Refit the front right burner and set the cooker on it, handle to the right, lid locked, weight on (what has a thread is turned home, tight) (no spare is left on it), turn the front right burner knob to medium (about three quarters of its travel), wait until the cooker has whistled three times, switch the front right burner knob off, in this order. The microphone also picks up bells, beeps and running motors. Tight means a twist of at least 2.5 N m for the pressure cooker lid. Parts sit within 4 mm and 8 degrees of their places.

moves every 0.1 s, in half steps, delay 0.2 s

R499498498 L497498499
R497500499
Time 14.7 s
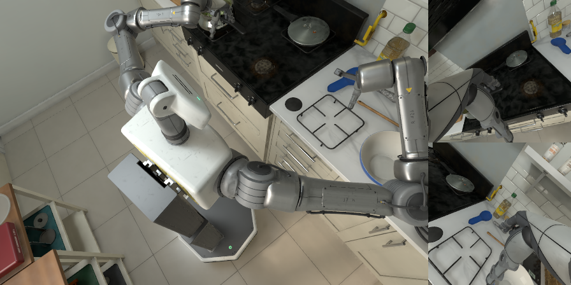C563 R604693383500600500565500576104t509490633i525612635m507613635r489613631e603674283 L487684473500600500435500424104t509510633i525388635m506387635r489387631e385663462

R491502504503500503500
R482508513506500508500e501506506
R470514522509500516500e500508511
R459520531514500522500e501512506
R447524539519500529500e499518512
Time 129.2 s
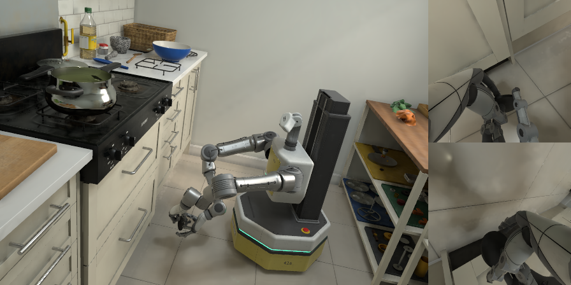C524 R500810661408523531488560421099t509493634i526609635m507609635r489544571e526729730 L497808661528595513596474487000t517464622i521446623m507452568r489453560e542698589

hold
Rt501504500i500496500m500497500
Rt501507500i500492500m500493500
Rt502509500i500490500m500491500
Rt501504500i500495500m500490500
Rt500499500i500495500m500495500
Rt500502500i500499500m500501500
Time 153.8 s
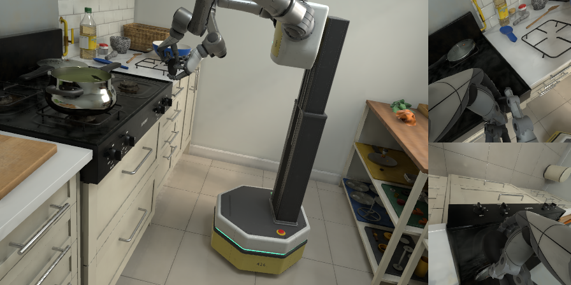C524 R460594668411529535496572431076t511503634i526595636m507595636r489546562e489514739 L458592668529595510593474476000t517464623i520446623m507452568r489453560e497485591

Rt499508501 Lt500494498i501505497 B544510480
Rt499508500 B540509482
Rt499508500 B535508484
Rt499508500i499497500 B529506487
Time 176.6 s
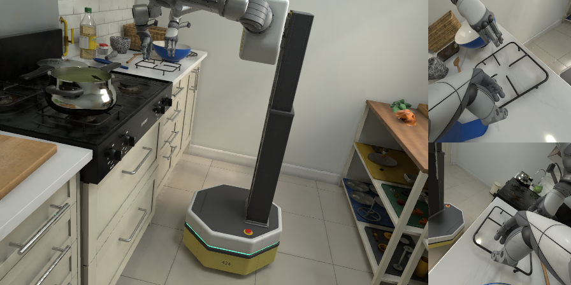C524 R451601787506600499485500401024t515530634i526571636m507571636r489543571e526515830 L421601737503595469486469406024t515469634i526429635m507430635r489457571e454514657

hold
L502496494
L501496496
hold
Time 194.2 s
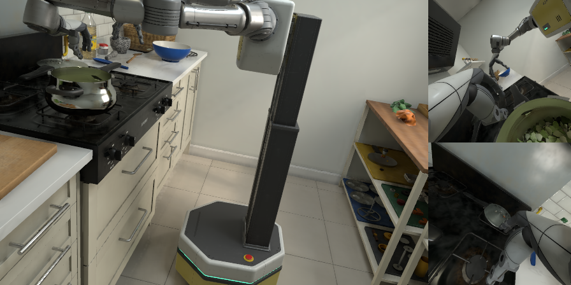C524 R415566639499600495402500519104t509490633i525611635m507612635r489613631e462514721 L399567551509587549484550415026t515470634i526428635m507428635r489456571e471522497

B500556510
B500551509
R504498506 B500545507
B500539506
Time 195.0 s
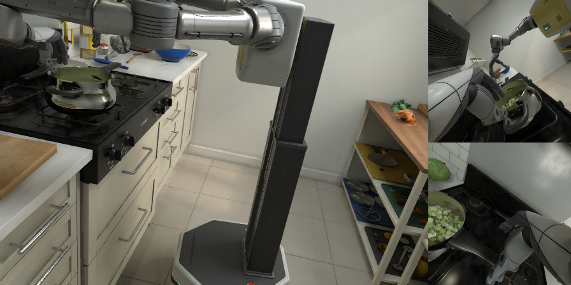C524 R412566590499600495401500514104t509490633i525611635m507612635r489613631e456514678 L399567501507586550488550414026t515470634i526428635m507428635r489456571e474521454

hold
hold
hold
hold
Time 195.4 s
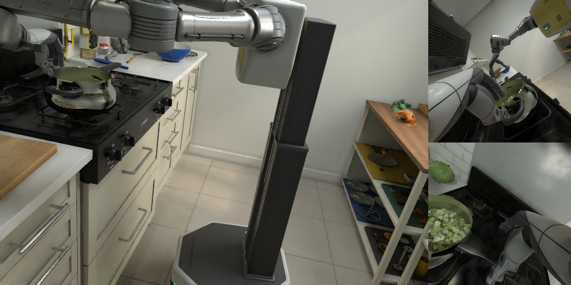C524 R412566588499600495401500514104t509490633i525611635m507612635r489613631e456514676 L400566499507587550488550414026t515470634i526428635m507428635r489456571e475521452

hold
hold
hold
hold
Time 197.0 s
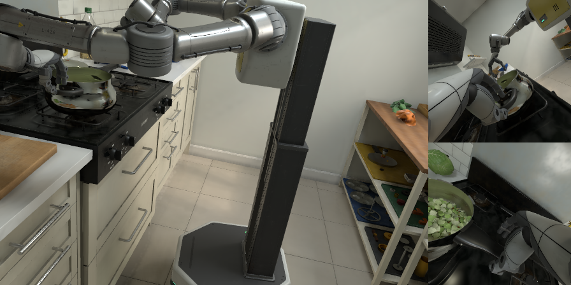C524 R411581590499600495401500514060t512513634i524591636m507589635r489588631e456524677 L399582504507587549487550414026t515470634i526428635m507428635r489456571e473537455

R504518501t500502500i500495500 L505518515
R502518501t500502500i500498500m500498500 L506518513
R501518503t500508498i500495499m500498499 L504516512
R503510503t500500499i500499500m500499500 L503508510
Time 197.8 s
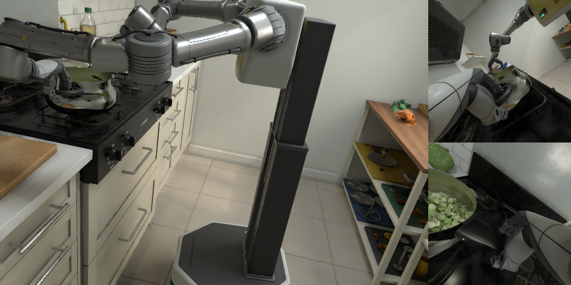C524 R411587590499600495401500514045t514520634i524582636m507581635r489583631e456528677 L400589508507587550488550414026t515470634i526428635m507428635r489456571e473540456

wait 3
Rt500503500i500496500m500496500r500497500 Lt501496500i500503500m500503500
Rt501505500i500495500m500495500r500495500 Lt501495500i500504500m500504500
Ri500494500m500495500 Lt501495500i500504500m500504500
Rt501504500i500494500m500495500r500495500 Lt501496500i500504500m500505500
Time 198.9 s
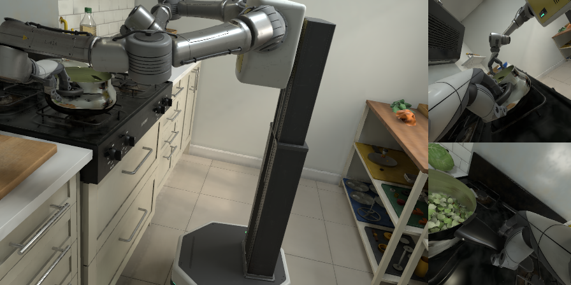C524 R411587590499600495401500514033t514524634i525575636m506572635r489575631e456528677 L400589508507587550488550414012t516463634i526435635m507435635r489456571e473540456

Rt500502500m500499500r500495500 Lt501497500i499500500m500505500
Rt501510499i500495500m500498499 Lt500501500i500499500m500505500
Rt501514497i500493499m500497498 Lt500497499i500504499m499501499
Rt501515497i500492499m500496498 Lt501489496i499509497m499503497r500500498
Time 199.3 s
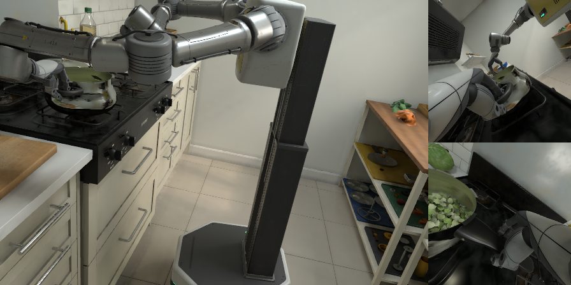C524 R411587590499600495401500514033t514524634i524576635m506570636r489570631e456529677 L400589508507587550488550414006t517461634i525437636m507442635r489456571e473540456

Rt501515496i499492498m500496498r500497499 Lt502480493i498512496m499507496r500500497
R502496501t501516497i499490498m500494498 Lt502479492i497512496m499508496r500500497
Rt501516496r500497499 Lt501481493r500500497
Rt501516496 Lt501482493i498511496m500505497r500500497
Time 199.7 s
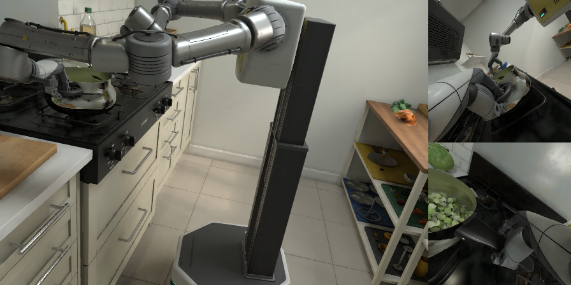C524 R411587590499600495401500514028t515527634i525574635m507569635r489569631e456529677 L399590508507587549488550414000t517458633i526439635m506445633r489456569e473540456

Rt501516496i499490498 Lt501482493r500500497
Rt501516496r500497499 Lt501483493m500504498r500499497
Rt500517496 Lt500483493r500499497
Rt500517495i499489497 Lt500482493m500504498r500499497
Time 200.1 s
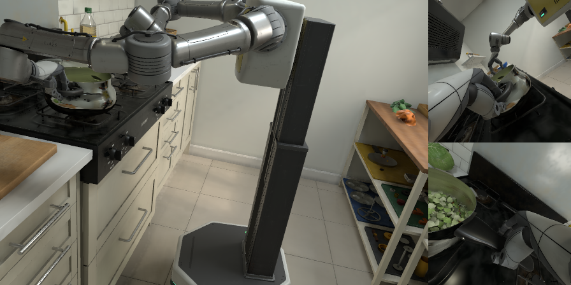C524 R411588590499600495401500514026t515528634i525573635m507568635r489569631e456529677 L399590508507586550488550414000t518456633i525441635m506447632r489456565e474540456

Rt500518495 Lt500482493
Rt500518495 Lt500482493m500504498r500499498
Rt501521494i499488496m499494498 L506490502t500483493
R503484503t501520494r500496499 L506484502t500483493r500498499
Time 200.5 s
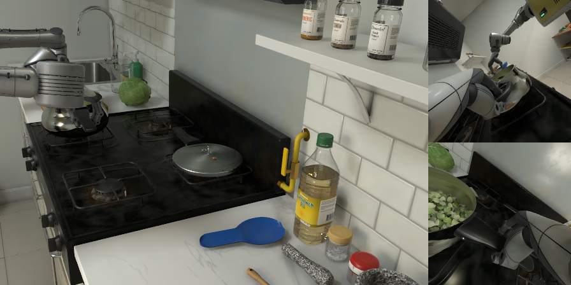C523 R404630582497600505588500547026t515528634i525573635m507568635r489569631e419571485 L366632655523586455460550576000t518456633i525442635m507448632r489455562e275582654

R498476497t500520494 L497476495t500482493i498509497m499504498
R498466497t500520494i499488497m500496498 L498466497t499482493
R497462495t500520494e500476504 L498462497t499482493
R497460495t500520495e500474504 L495456496t499482492
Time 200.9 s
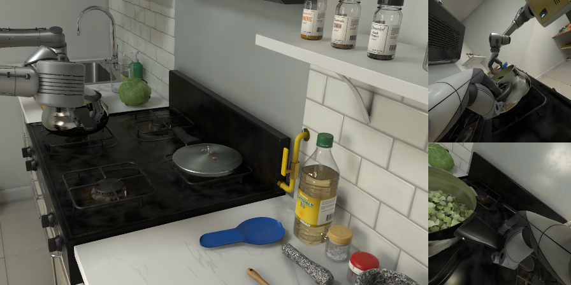C523 R404628582497600505588500547024t515529633i525573635m506566635r489568631e419569485 L366630655523586455460550576000t518456633i525442635m506448632r489453560e274581654

R500456496t500519495e500476504 L495458496t499482492
R500468496t500519495m500496499r500496499e500482504 L497470495t499482492
R500482496t499519495 Lt499483493
Rt499519495 Lt498483493
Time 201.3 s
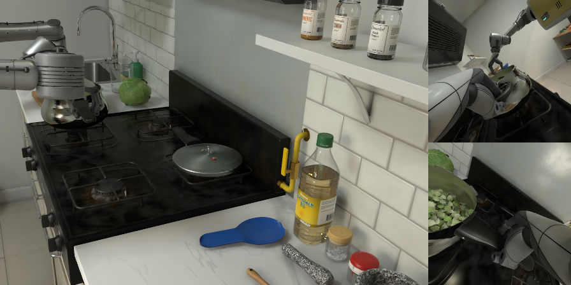C523 R404620582497600505588500547024t515529634i525573635m506566635r489568631e420564485 L366622655523586455460550576000t518456633i524442635m506449632r489453560e273578655

Rt499519495 Lt498483493
Rt499519495 Lt498482493
Rt499519495 Lt498482493
R497492495t499519495 Lt498482493
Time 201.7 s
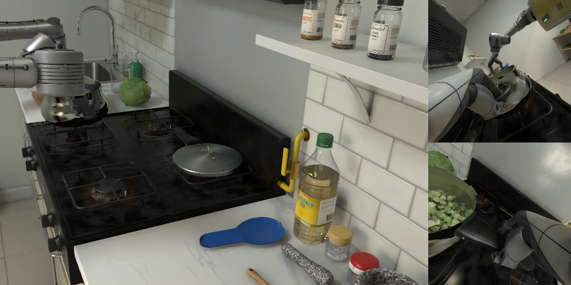C523 R405620582497600505588500547024t515529634i525573635m506566635r489568631e420564485 L366622655523586455460550576000t518456633i524442635m506449632r489453560e273578655

Rt499519494m500497499 Lt497482493
Rt499519494 Lt497482493i499508497
Rt499519494 L498492497t497482492
R506492480t498519495 L505492482t497482492
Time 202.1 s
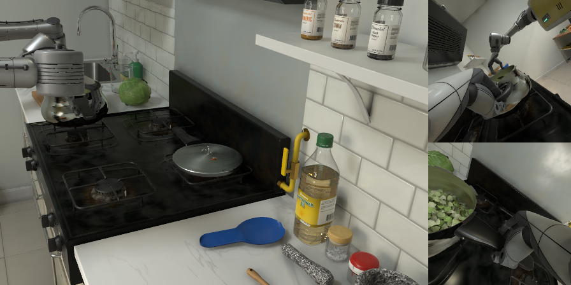C523 R404620582497600505588500547024t515529634i525573635m506566635r489568631e420564485 L366622655523586455460550576000t518456633i524442635m506449632r489453560e273578655

R519492455t498519495i499487497 L519492455t497482492e512498497
R533492429500500500500t498519495 L530492428t497483493e515502498
R540492415t498519494 L538490414t496483493e517504496
R542494409t498519494 L540490410501500502500t496483493e523508495
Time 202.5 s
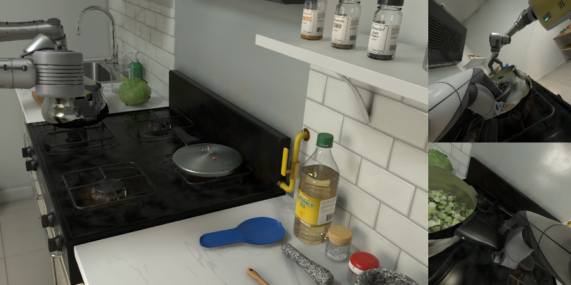C523 R407620577497600504588500547024t515529634i525573635m506566635r489568631e421563476 L369623650523586455459550576000t518456633i525443635m506449632r489453560e273578655

R541492412500500500500t498519494 L541490412t496483493e527502494
R542494414498500501500t498519494r500496499 L539494413t496483493e536504493
R542492414t498519494 L539494413t496483493e535504492
R541492412t497519494 L539492413500500500500t496483493e538506490
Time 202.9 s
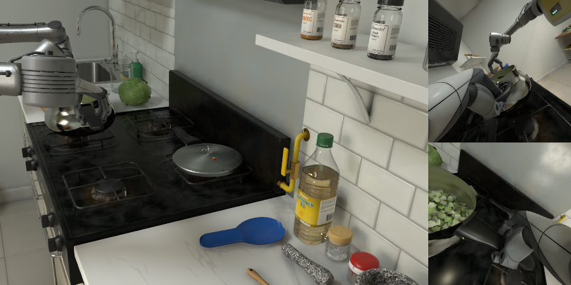C523 R417621558497600504588501547024t515529634i525573635m506566635r489568631e421561455 L379623631522587456459549577000t518456633i525443635m506449632r489453560e277579654

R541492412498500501500t497519495r500495498 L539490413t496483493e545506488
R541494412t497518495i498487496 L540492410500500500500t495483493e548506486
R541494412t497519494 L539494413t495483493e550502485
R541492412500500500500t497519494m500498499r500496499 L539494413500500500500t495483493e555504482
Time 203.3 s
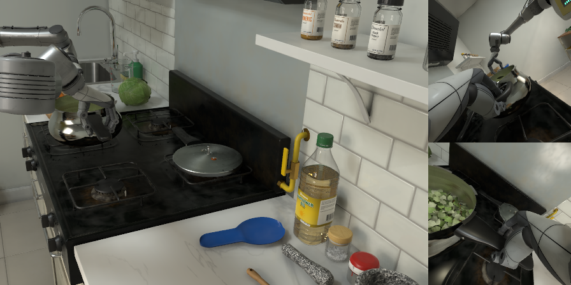C523 R427621540496600503588502547024t515529634i525572635m506566635r489567631e416557434 L388623612521587455459550576000t518456633i525442635m506449632r489453560e284580652

R540492415t497519494 L540492415t495483493e555504479
R540492415500500500500t497519494 L539492413500500500500t495483493e560502476
R540492415t497519495 L538492414t495483493e558498475
R540492415498500501500t496518495 L538494414500500500500t495483493e560498471
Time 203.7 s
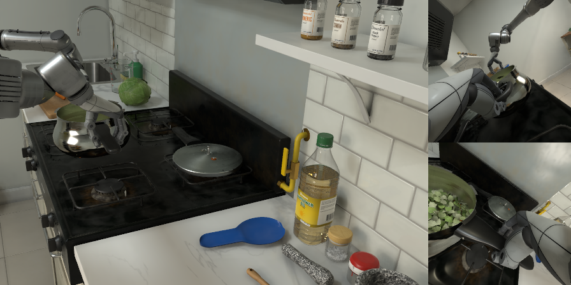C523 R437621521495600503588503547023t515529633i524572635m506566635r489567631e408552416 L398623593521587455458550576000t518456633i525442635m506449632r489453560e295580648

R539492416t496518495 L539494416t494483493e562498467
R534494424t496519495 L535496425t494483493e559500467
R528498437t496519495m500499500 L528500437t494483493i499507497e547504470
R524502449t496519494r500496498 L522502448t494483493e539506472
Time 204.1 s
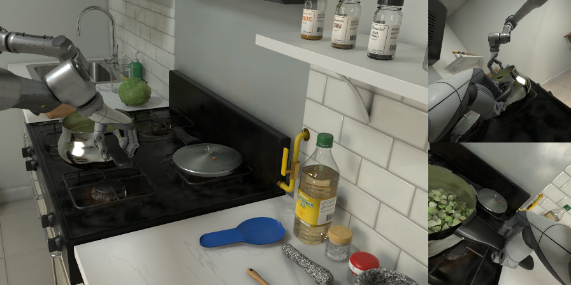C523 R446622502494600503588504547023t515529634i524572635m506565635r489567631e398546404 L407623575520587454458549576000t518456633i525442635m506449632r489453560e307579642

R518506458t496519494 L516506459t494483493e536504475
R515508464t496519494 L515510464t494483493e533508474
R513508465t495518494 L513510465t493483493e532508475
R509504473t495518494r500497499 L509506473500500500500t493483493e526506478
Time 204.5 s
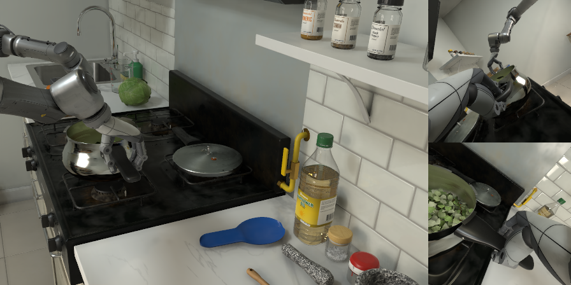C523 R453625490493600503588504547023t515530634i524572635m506566635r489567631e394544400 L414627563520587455458549576000t518456633i525442635m506449632r489453560e315580637

R501498487t495518494 L500498488t493483493e511508488
Rt495518495 Lt493483493e506504494
Rt495518495 Lt493483493
Rt495518495 Lt493483493
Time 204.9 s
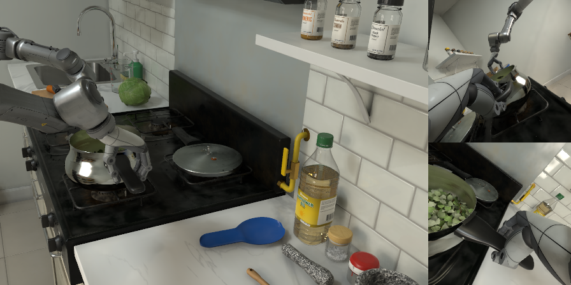C523 R455627486493600503588504547023t515530633i524572635m506566635r489567631e393544399 L416628559520587454457549576000t518456633i525442635m506449632r489453560e317582635

Rt494518495 Lt493483493
Rt494518495 Lt493483493
Rt494518495 Lt492483493
Rt494519495 Lt492483493
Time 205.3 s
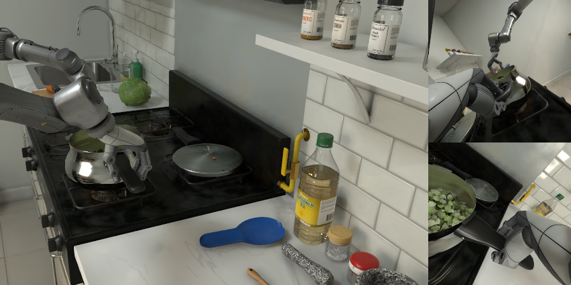C523 R455627487494600503588504547023t515529633i524572635m506565635r489567631e393544399 L415628559520587454457550576000t518456633i525442635m506449632r489453560e317581635

Rt494518494 Lt492483493
Rt494518494 Lt492483493
Rt493518494 Lt492483493
Rt493518495 Lt492483493
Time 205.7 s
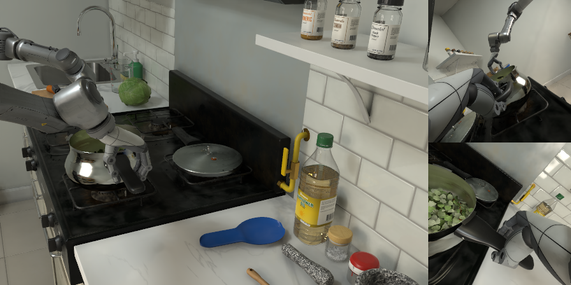C523 R455627487494600503588504547023t515530633i524572635m506565635r489567631e393544399 L415628559520587454457550576000t518456633i525442635m506449632r489453560e317581635

R492490503t493518495 L492492503t492483493
Rt493518495 L490492504t492483493
R493490504t493518494 Lt492483493
R494490502t493518494 Lt492483493
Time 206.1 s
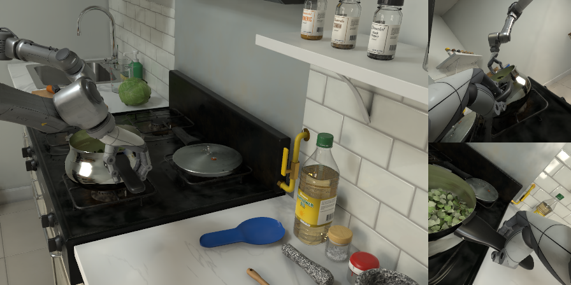C523 R454627487494600503588504547023t515529633i524572635m506565635r489567631e393544399 L415628560520587455457550576000t518456633i525442635m506449632r489453560e317581635

Rt492518494 Lt492483493i499506498
Rt492518495 Lt492483493
R496492500500500500500t492518495i500488497 L494492502498500501500t492483493
R494496499498500504500t492518495 L493496500498500504500t492483493
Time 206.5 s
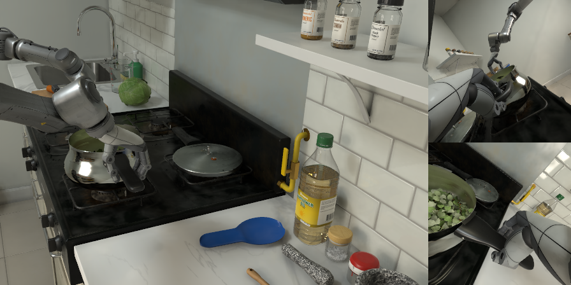C523 R454626487494600503588504547023t515529633i524572635m506565635r489567631e393544399 L415628560520587454457550576000t518456633i525442635m506449632r489453560e316581636

R493498500496500505500t492518494 L492500498499500506500t492483493
R493498500496500505500t492518494 L492500498497502507500t492484493
R494498499498500504500t492520494i498486496m500497500r500496499 L493500500t492483493
R494498499t492520494 L493500500499500503500t492483493
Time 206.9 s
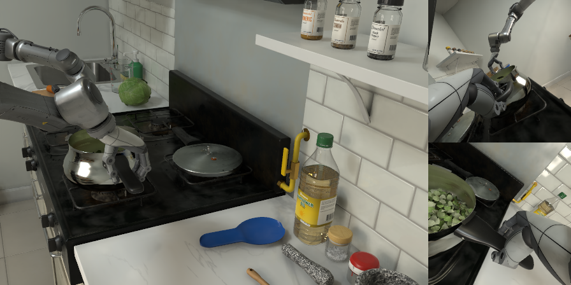C523 R454628487490600501588508547023t515530633i525572635m506566635r489567631e394545400 L414630559517587453456549575000t518456633i526442635m506449632r489453560e317583635

R494498499500500500500t492520494 L494500502t492484493e506504494
R496496500t492520494i499486496m500499500 L496498500500500500500t492484493e506504494
R497496502t492519494 L496498500t492484493e507504493
R497496502t492519494 L497498502t492483493e507504493
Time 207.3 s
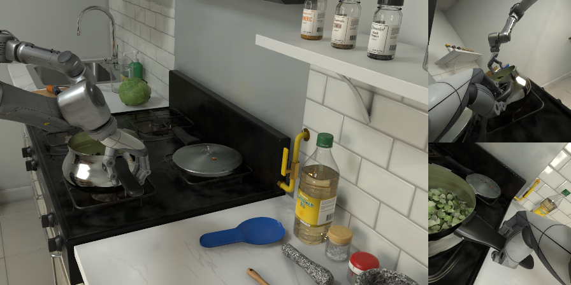C523 R454629486488599500588510546021t515530633i524571635m506564636r489566631e395545401 L414631559516586452455549574000t518456633i526442635m506449632r489453560e317584634

Rt492519494m500499499 Lt492483493e507504493
R496494500t492519494r500496499 L494496502t492483493
R496494500t492519494 Lt492483493
Rt492519494 Lt492483493
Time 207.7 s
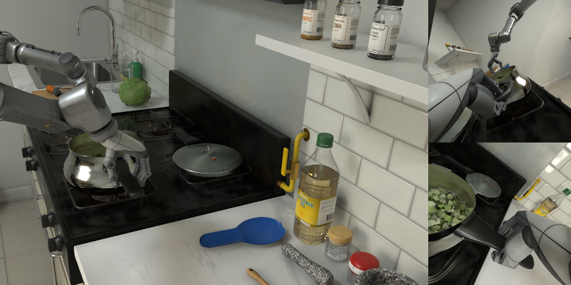C523 R454630487488599500588510546021t515530633i525571635m506564635r489566631e395546401 L415632559516586452455550574000t518456633i526442635m506449632r489453560e317585634

Rt492520494 L496494500t492484493
Rt492520494 Lt492484493
Rt492519494 Lt492484493
Rt492519494r500496498 L496492500t492484493
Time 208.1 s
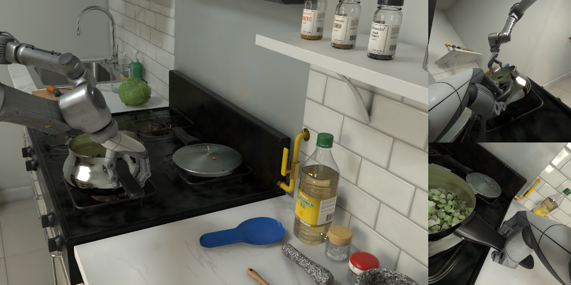C523 R454631487488599500588510546021t515530633i525571635m506564635r489566631e395546401 L414633559516586452455550574000t518456633i526442635m506449632r489453560e317585634

Rt492519494 Lt492484493
Rt492519494 Lt492484493
Rt492519494 Lt492484493
Rt492519494r500497499 Lt492484493
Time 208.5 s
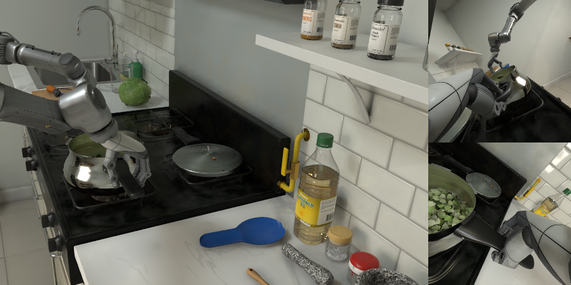C523 R454631487488599500588510546021t515530633i525571635m506564635r489565630e395546401 L415633559516586452455550574000t518456632i526442635m506449632r489453560e317585634

Rt492519494 Lt492484493
Rt492519494 Lt492484493
R494494502t492519494 L494496502t492484493i499507497
R494496502t492519494 L494498502t492484493
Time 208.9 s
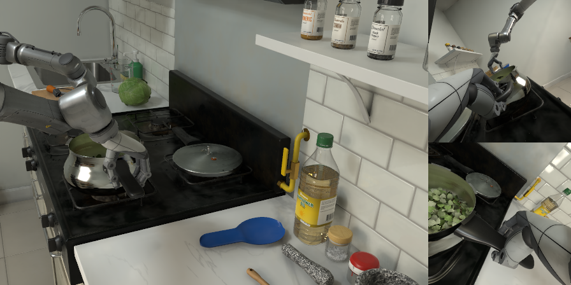C523 R454631487488599500588510546021t515530633i525570635m506564635r489565630e395546401 L415633559516586452455550574000t518456632i526442635m506449632r489453560e317585634

R496498500t492519494i499486496m500495497 Lt492484494
Rt492518495 L496498500t492484493i498506498
Rt492518495i498486496m500497499 Lt492484493
R496496500t492518495 Lt492484494
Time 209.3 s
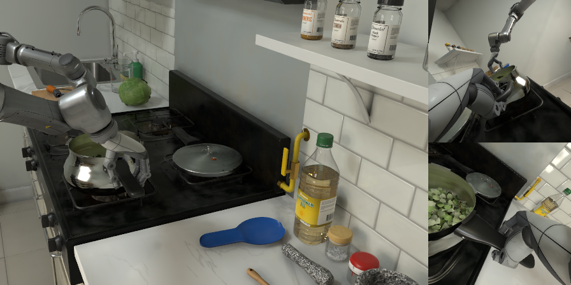C523 R454631487489599500588510546017t516532633i525570635m506561633r489564630e396546401 L414633559516586452455550574000t518455632i526443634m506449632r489453560e317585634

R496496500500498500500t492518494 Lt492485494
Rt492518494 Lt492485494
Rt492518494 Lt492485494
Rt492518494 Lt492485494i499507497
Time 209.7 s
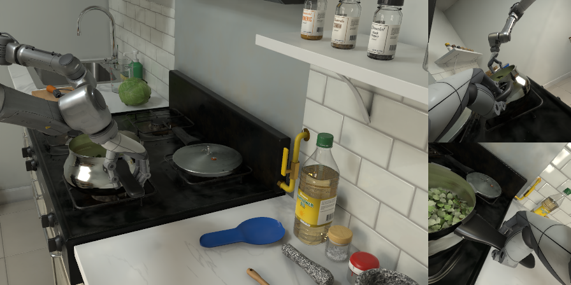C523 R454631487488599500588510547016t516533633i524569634m506561634r489563630e396546401 L414633560516586452455550574000t518455632i525443635m506449632r489453560e317585634

Rt492518494i499486496 Lt492485494
Rt492518494 Lt492485494
R496500500t495509497i499493498 L494498499t496493497i499503499m500502499
R496498500t500499500i499500500m500499500r500500501 Lt500500499i499500500m500501500
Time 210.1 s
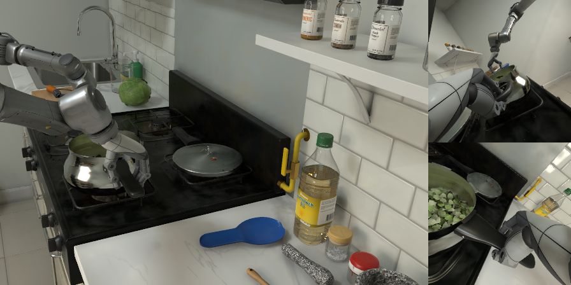C523 R454631487488599500588510547016t516533633i525569634m506561634r489563630e396546401 L414633559516586452455549574000t518455632i526443634m506449632r489453560e317585634

Ri500501500m500501500r500501500 L494496499t500501500i500499500m500499500
Rt500499500m500502500r500502500 Li500499500
Rt500499500i500501500m500502500r500502500 Lt500501500i500498500m500498500
Rt500499500m500502500r500502500 Li500498500m500498500
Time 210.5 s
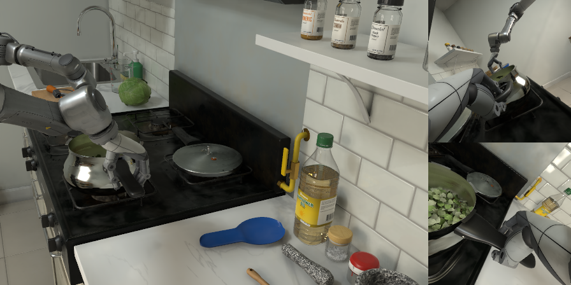C523 R454631487488599500588510547019t515531633i525571635m506561634r489564630e396546401 L414633559515586452455549574000t517457632i526442634m506449632r489453560e317585634

Rt499495500i500504500m500505500r500506500 Lt499504500i500494500m500494500
Rt499491500i500510500m500513501r500513501 Lt498510501i500490501m500486502r500502505
Rt498489500i500513500m500518501r500514501 Lt498513501i500489501m501483503
Rt499491501m500515501r500512501 Lt498509501i500492501m501487503r500501506
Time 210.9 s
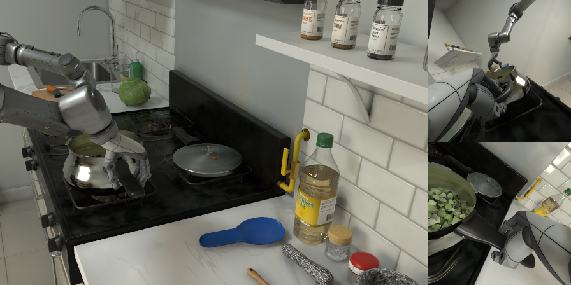C523 R454631487488599500588510547026t515528633i525574635m506566634r489569630e396546401 L414633559516586452455549574003t517460633i526438634m506444632r489453560e317585634

Rt499496501i500503501r500507501 Lr500501506
Lm500496501
Ri500498500 Lm500496501r500501503
Lt500501500r500501502
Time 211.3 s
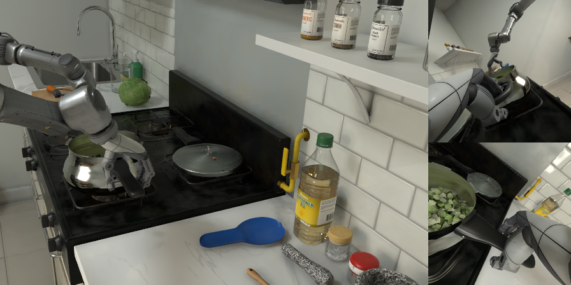C523 R454631487488599500588510547049t513518634i524585636m506583635r489584632e396546401 L414633559516586452455549574026t515471634i526428636m507430635r489456570e317585634

Lm500496501
hold
Lm501496501
R497498499
Lm501496501
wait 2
R497476499 L494486506e501490502
R497456499 L491474515e495486508
